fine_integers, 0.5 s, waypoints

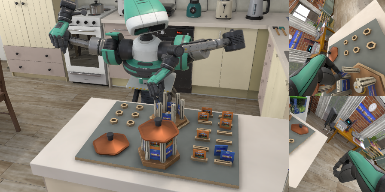R 399 -326 287, 0 0 -100, 99 -12 0, 0, tips 13 40 123, 18 50 125, 6 44 68, -10 41 60, -22 40 55. L 510 166 133, 25 21 -95, -55 84 4, 0, tips 16 -39 125, 16 -53 126, 7 -45 65, -10 -42 58, -22 -41 53. Base. Camera 1543 412 718, -85 -25 -47, -27 96 -3
39865,-32552,28699,23507,20833,-26,0,1273,3989,12310,1818,5031,12498,616,4382,6765,-972,4092,6028,-2168,4027,5470,50956,16609,13299,-7997,27162,1838,0,1563,-3926,12460,1636,-5287,12585,671,-4468,6519,-1021,-4205,5827,-2166,-4101,5263,0,0,0

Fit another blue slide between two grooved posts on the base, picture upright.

39887,-32524,28700,23506,20834,-27,0,1460,4282,12286,1847,4811,12411,616,4378,6695,-977,4098,6031,-2138,4024,5478,50895,16550,9496,-7601,26346,2908,0,1616,-4609,12251,1741,-4675,12366,673,-4476,6502,-1046,-4151,5818,-2110,-4017,5315,2,-2,-2
